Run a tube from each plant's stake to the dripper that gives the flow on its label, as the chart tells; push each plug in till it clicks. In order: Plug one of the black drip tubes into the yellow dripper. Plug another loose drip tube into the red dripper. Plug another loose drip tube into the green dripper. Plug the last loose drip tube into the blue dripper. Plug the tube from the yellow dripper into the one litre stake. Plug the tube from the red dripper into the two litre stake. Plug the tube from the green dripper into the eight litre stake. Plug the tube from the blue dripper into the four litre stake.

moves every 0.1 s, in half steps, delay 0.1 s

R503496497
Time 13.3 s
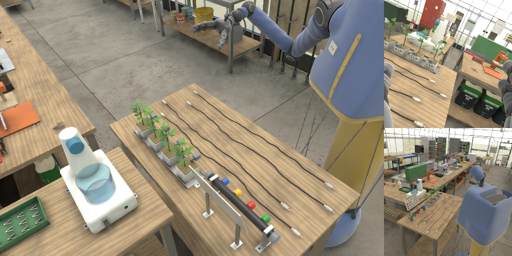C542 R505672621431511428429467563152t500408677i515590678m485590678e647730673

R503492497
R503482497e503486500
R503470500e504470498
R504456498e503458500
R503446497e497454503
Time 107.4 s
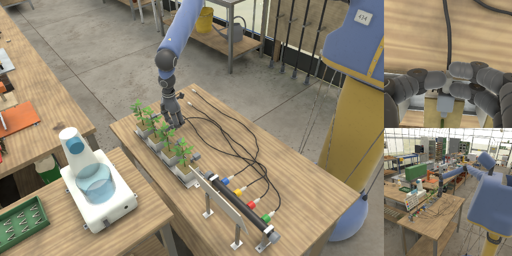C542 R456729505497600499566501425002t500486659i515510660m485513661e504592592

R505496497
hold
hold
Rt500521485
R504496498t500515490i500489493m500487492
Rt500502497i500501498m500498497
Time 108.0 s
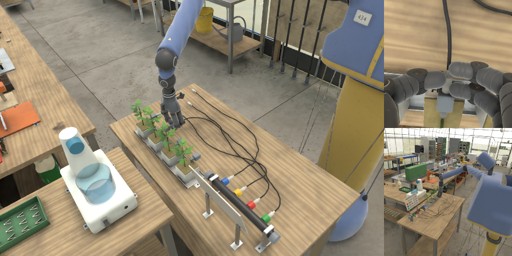C542 R456729505497600499566501425002t500486659i515510660m485512661e504592593

Rt500493500i500509500m500507499
Rt500491501i500510501m500508500
Rt500492501i500509501m500508501
Rt500497500i500504500m500504500
Ri500501500m500501500
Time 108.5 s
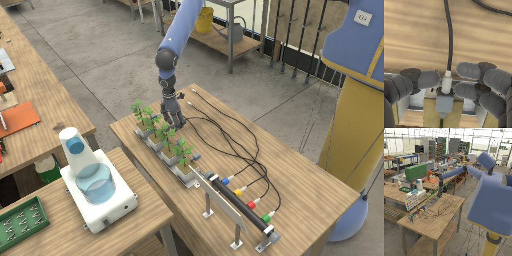C542 R456729505497600499566501425020t500478659i515520660m485521660e504592593

R504492501t500498500i500503500m500502500
R512474505t500490501i500510500m500510500
R519452512500502500500t500491500
R532442521499514499500
R541446529500528497500e511482547
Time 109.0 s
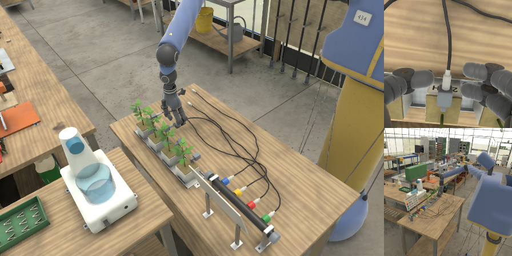C542 R459721507497600499563501422038t500469659i515530660m485530660e506588599

R545460537500534497500t500499500e513488549
R544474541501536499500
R537486546501538499500
R528490546500538497500
R520494550500538497500
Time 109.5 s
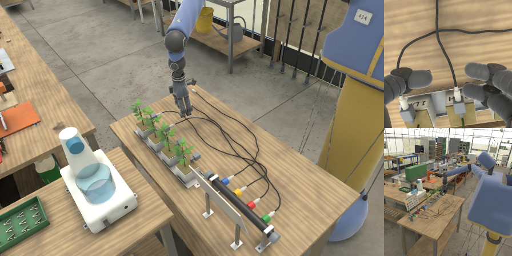C542 R469715519498600499534500406040t500468659i515530660m485531660e510587613

R517494550501538499500
R514494547500536500500e517504542
R515494546499536499500
R514494547500538497500
R511496547501538499500
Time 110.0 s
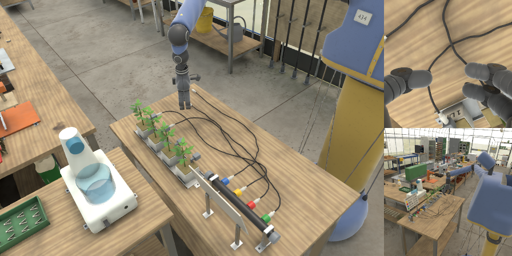C542 R472714532498600499500499400040t500468659i515530660m485531660e515589626

R510498549501538499500
R510498546500538500500
R508500548500536500500
R508502548500536500500e519504533
R511506547501538499500
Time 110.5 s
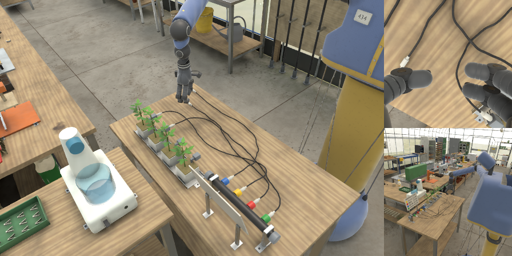C542 R473715543499600500469499405040t500468659i515530660m485531660e520591635

R510508546501538499500
R510514549500536500500
R509518550500536500500
R510526552500538500500
R510532552500538500500
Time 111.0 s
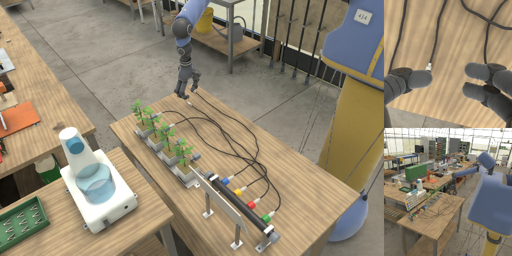C542 R475720558499600500436500423040t500468659i515530660m485531660e527594646

R509540550500534500500
R508546548500528500500
R508544536500516500500
R507536528
R505520515e499504499
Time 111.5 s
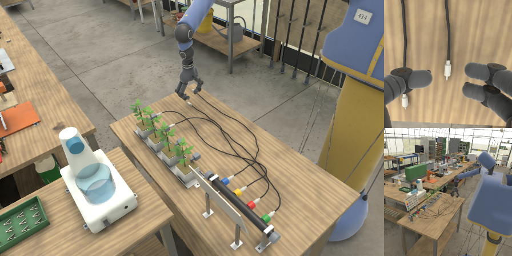C542 R477732569500600500422500438040t500468659i515530660m485531660e531598651

hold
hold
hold
R500514500t500505500i500496500m500496500
R494534500t500506500i500495500m500495500
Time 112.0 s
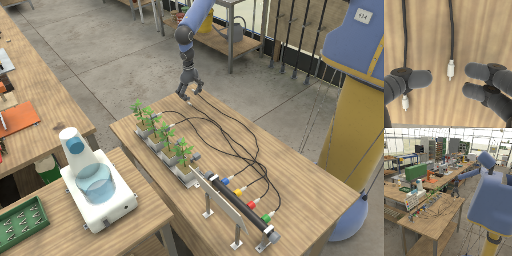C542 R477733569500600500422500438040t500468659i515530660m485531660e531597651

R494546500i500495500m500495500
R494548498t500503500i500495500m500495500
R497542497i500495500m500495500
R500534500500500503500t500502500m500496500
R501524501t500503500e491506486
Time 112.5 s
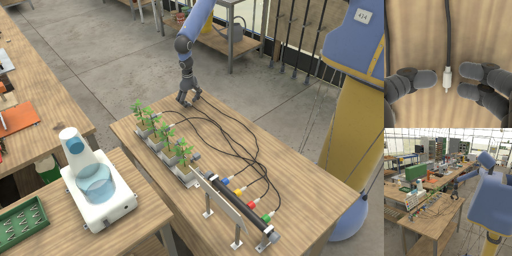C542 R475746569500600500422500438026t500475659i515522660m485523660e528601647

R503518500t500500499
Rt500504497i500495498m500496498
R503500500t500501500i500499500m500499500
Rt500505499i500496499m500496499
Rt500508497i500493498m500493498
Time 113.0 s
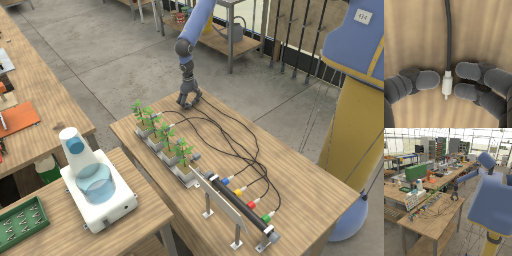C542 R475749569499600500422500438018t500478657i515519659m485519659e527601645

R503496500t500510495i500491496m500491496
R503488497t500509496i500492497m500492497
R503480497t500507498i500494498m500494498
R504474498m500494499
R503470500t500508497i500494498m500493498
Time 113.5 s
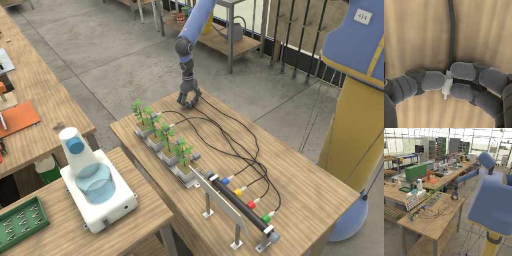C542 R475747569499600500422499438005t500486656i515512658m485513658e527601646

R503464500i500493498m500492498
R503464500t500509496i500492497
R503476500m500491497
Rt500510495i500492496m500491496
hold
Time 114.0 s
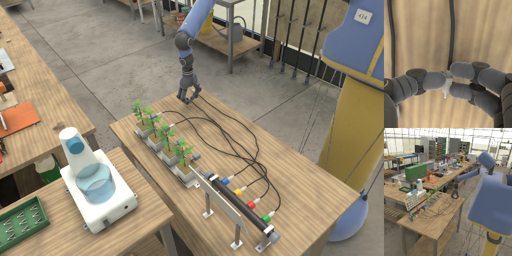C542 R475740569499600500422499438004t500486657i515511659m485512659e529599649

Rm500491496
R504492496i500491496
R506476484500494500500
R510458471500486500500
R512452457500476500500
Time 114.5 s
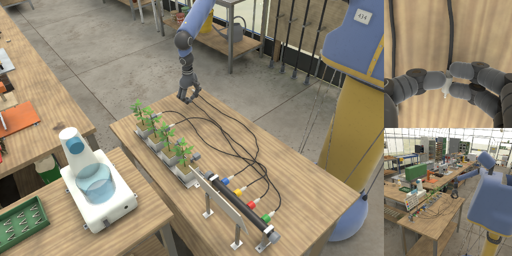C542 R475736566499600500425499434003t500486658i515511659m485512659e528598648

R514454445500468500500e482482476
R513460440501464499500
R513466440501462499500
R515474441500462500500
R515482444500462500500
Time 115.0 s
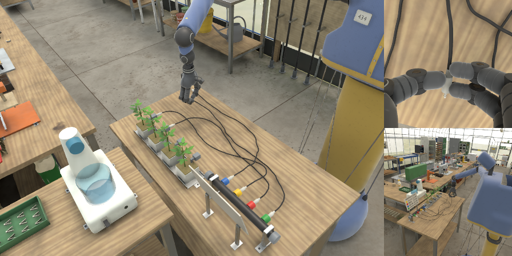C542 R478728553499600500447500415003t500486658i515511659m485512660e524595642

R514486443500462500500
R514490443500462500500
R514492445500462500500
R514494445500462500500e476494460
R514494445499462501500e479490457
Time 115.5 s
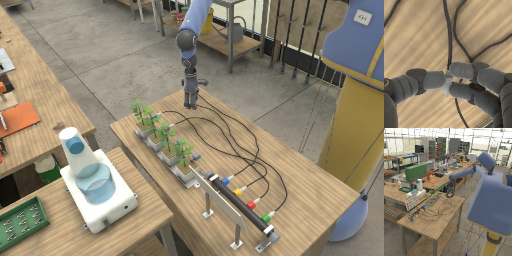C542 R481725537499600500483500402003t500486658i515511659m485512660e517593630

R514496445499462501500
R514496448500462500500
R512496447500462500500
R512494444499462501500
R515496444499462501500
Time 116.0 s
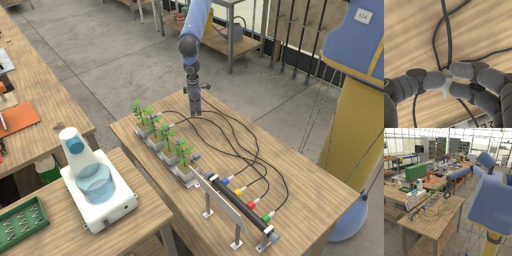C542 R484725524499600500514500401003t500486658i515511659m485512660e513592620

R515494444500462500500e481492449
R512494441500462500500
R512496436499462501500
R510500434499462501500
R504500429500462500500
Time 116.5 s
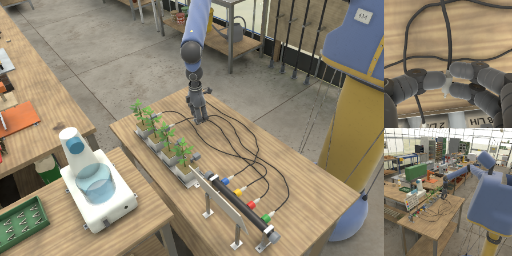C542 R487725506499600499551500414003t500486658i515511659m485512660e507590604

R497502422500464500500
R485506420500474503500e484504416
R473510425500484503500e487506416
R468510442e491508435
R471508463e495512458
